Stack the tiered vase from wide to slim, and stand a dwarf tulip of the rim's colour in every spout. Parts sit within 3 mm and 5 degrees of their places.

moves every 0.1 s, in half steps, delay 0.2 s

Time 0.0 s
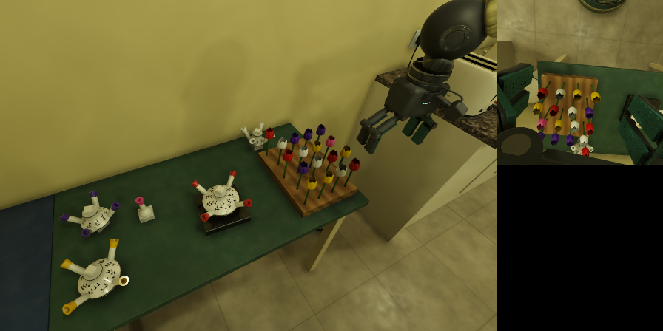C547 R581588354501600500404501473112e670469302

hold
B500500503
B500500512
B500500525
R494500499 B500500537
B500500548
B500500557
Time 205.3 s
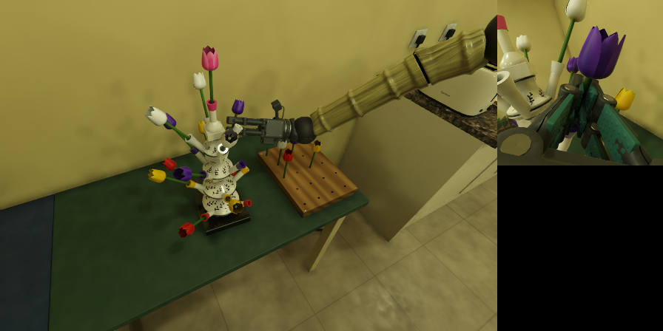C547 R490610395402484486479556580005e629536373

R499500498500500500520
hold
hold
hold
hold
R500500500
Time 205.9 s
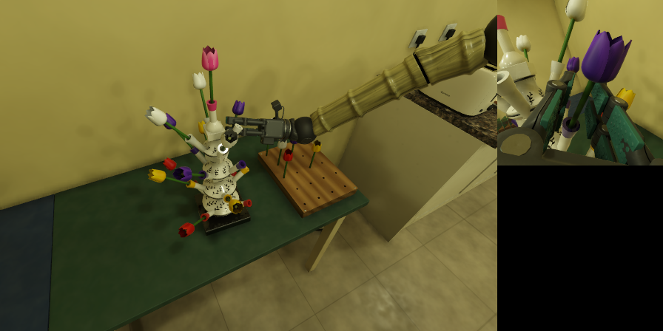C547 R490610395402484486479556580026e629536373

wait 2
R512502499e504494499
R526504502
R542504505
R558506507
R575512500502498492500
R586516492504494485500
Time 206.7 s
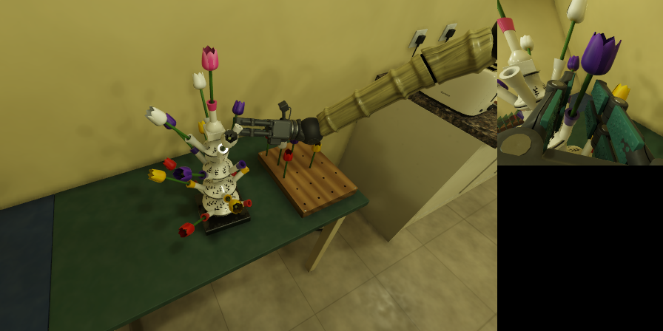C547 R497611396402484486480556580026e633535374

R598518487507492478500e556444494
R602522487509492474500e553434489
R601524489511492471500
R601528489514492471500
R601530492517492472500
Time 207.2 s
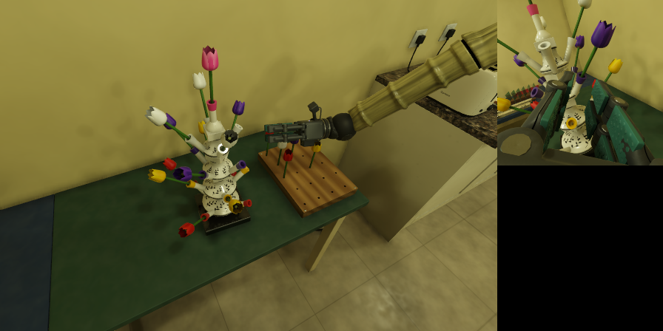C547 R523616394402502481486554583026e649524373

R600532495520494472500
R598534499522496475500e533452480
R598538502523500477500
R595542505525504480500
R594546511528506484500
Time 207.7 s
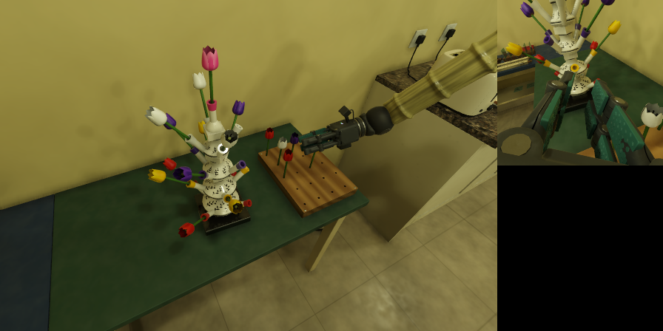C547 R551625393406529481494541591026e662510369

R592554518528510488500
R583558526528514491500e578534498
R571566537527516494500
R554570548525518498500
R529568557521518498500
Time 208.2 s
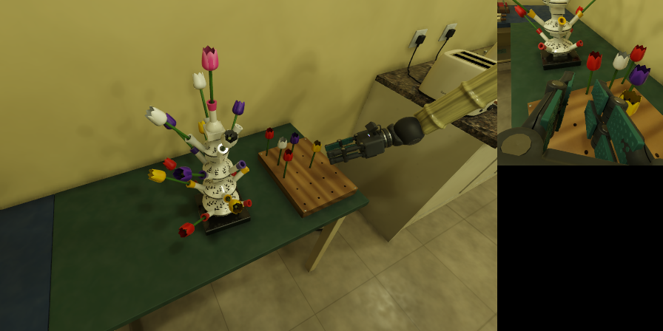C547 R577642400409542502509514599026e685515367

R507560560519516499500e515570514
R489544548514514500500e493552514
R482524531507510500500e492536510
R486506515e496518505
R495500503e497506502
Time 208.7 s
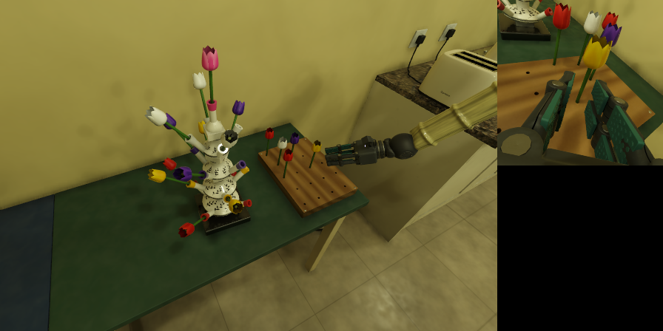C547 R579656413411541520521500598026e690530370

Re500502500
R497498499
R493500500
R479506502501500502500
R464516507
